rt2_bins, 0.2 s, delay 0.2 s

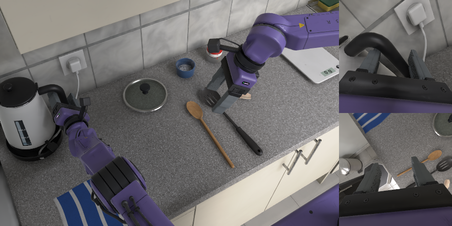R 474 -26 320, 18 40 -90, 91 -42 0, 66. L 840 292 140, 100 -2 -5, -5 -72 -69, 59. Camera 31 367 992, 53 -31 -79, -50 -87 0

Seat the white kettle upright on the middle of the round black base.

0 128 128 128 128 128 128 75 131 128 127 127 129 136 110
